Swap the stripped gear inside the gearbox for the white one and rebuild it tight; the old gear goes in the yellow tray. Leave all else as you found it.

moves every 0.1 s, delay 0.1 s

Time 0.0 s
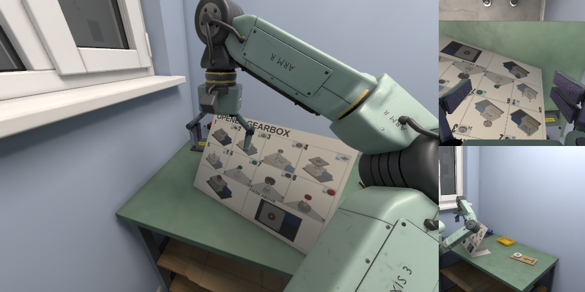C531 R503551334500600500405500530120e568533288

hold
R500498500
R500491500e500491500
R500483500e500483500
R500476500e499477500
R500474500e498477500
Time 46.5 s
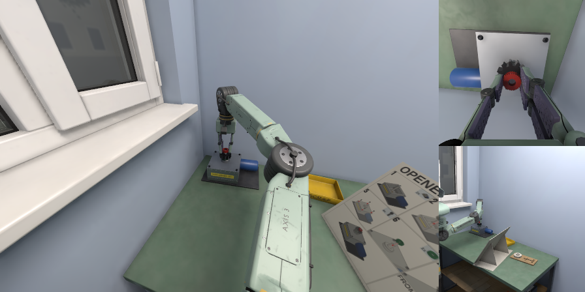C531 R510596404500600500400500509028e544561324

hold
R500498500500500500500
hold
hold
R501492500
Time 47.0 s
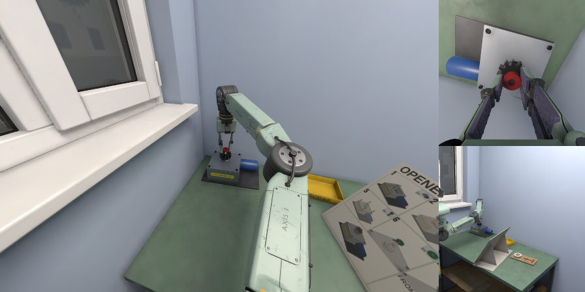C531 R510596404500600500400500498028e543560324

R503484498500502500500
R512482493500514500500
R521489488500529500500
R529497484500542500500
R533504482500550500500
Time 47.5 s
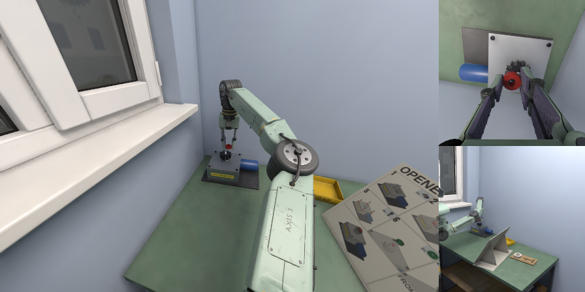C531 R513590402500600500401500511028e546557321

R534509481500553500500
R532512482499553501500
R531515482499553501500
R531517482500554500500
R530517482500553500500
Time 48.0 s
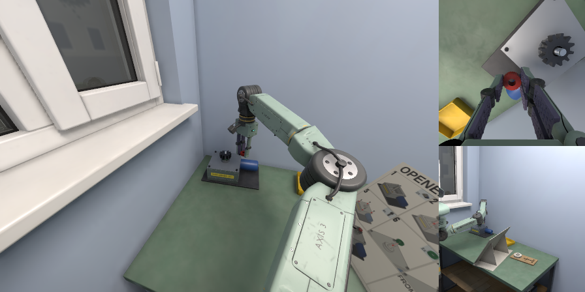C531 R532595392500600500456500590028e563558310

R531518483500554500500
R531520483500555501500
R528521484500553501500
R528522484499554500500e519508479
R527523484499553500500
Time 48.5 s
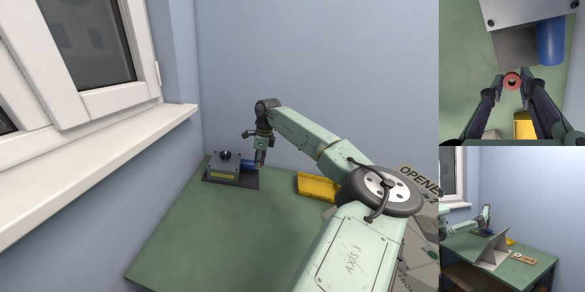C531 R547605383500600501549500587028e576559298

R526524485500553500500
R525525486500552500500
R522527487500551500500
R518528490500546500500
R513527493500533500500
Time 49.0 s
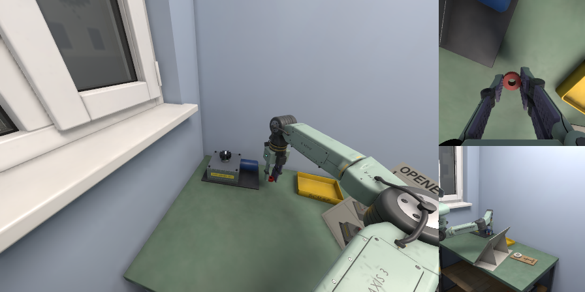C531 R559616376500600500598500520028e584563288

R507524496500518500500
R503520498
R501515499500502500500
R500508500
hold
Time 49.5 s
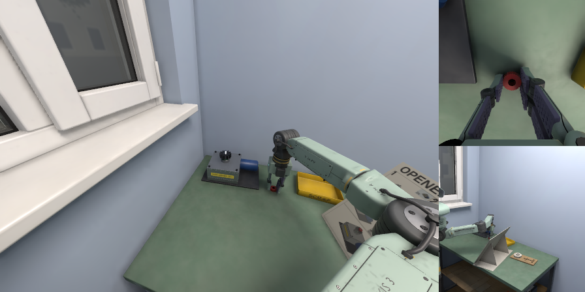C531 R564629373500600500598500479028e586567285

hold
R500501500500500500512
hold
hold
hold
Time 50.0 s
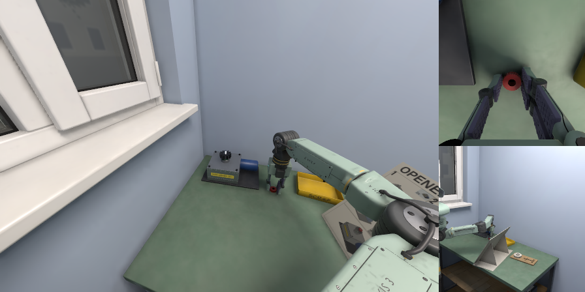C531 R564630373500600500598500479033e586567285

hold
hold
R500494500
R500485500
R497474502500500500534
R491467505500501500500
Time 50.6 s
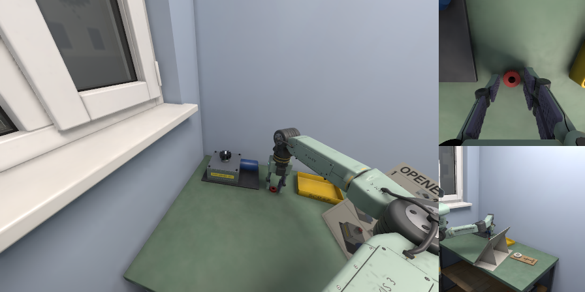C531 R564627373500600500598500479040e586566285

R483463510
R475462514500501500500
R470463517500502500500
R466466519
R463470521500502500500
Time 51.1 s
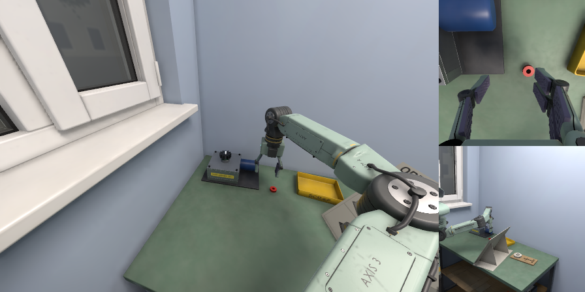C531 R553607379500600500597500476074e579557292

R461474522
R460477523500502500500
R460479523500502500500
R458482524500502500500
R457485524
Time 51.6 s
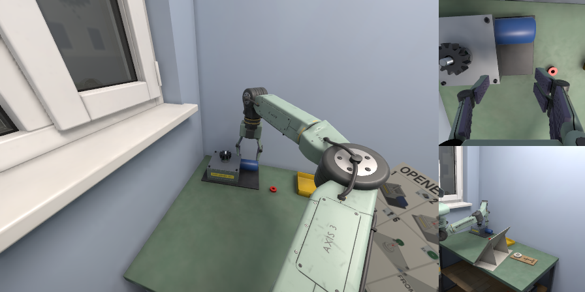C531 R535595390500600500596500473074e564551306

R459489524501502499500
R461494522
R466501519501501500500
R475509514
R487510509500501500500
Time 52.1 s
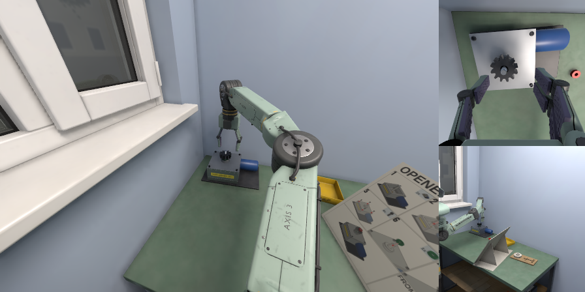C531 R513591402500600500596500471074e544551320

R495505504
hold
hold
hold
hold
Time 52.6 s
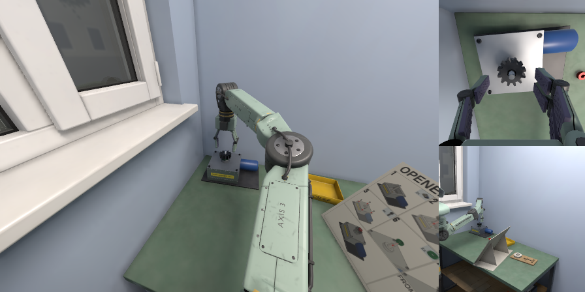C531 R510593404500600500595500470074e541552322

R500507501501501500500
R500515501
R500522501
R500522500
R500518500
R500512500
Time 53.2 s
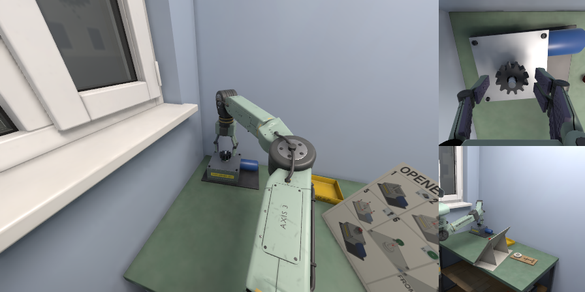C531 R510601404500600500595500469074e544555322

R500506500
hold
hold
R500499500500500500460
R500500500500500500460
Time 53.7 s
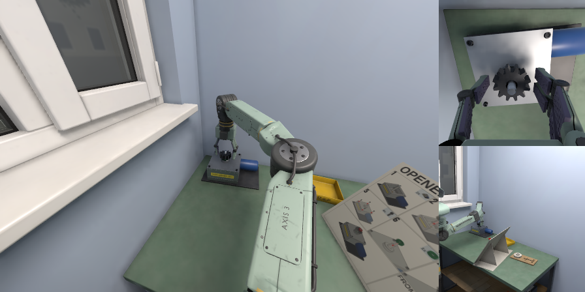C531 R510604404500600501595500469074e545557322

R500500500500500500460
R500500500500500500460
R500500500500500500460
R500500500500500500490
R500500500500500500490
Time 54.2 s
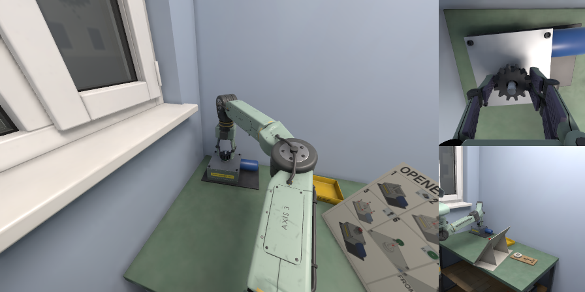C531 R510604404500600501595500469057e545556322

R500500500500500500490
hold
hold
R500490500
R500479500
R501467498
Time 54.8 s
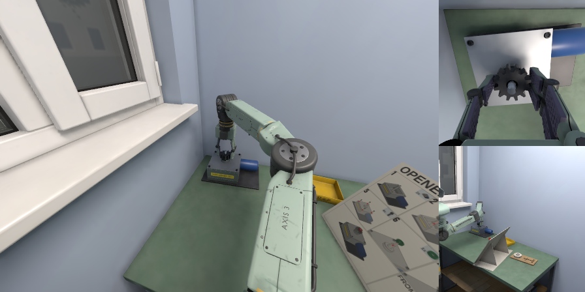C531 R510603404500600500595500469056e545556321

R503465493
R512476480
R520493466500499500500
R526508459500498500500
R525517458499497501500
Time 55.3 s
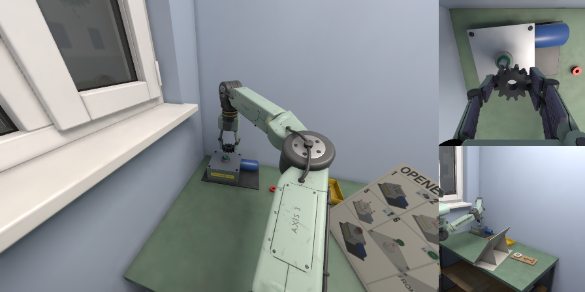C531 R513591399501600501595500469056e551549315

R524524458499497501500
R523527459499497501500
R523529460499498500500
R521529462499498500500
R521533463499497500500
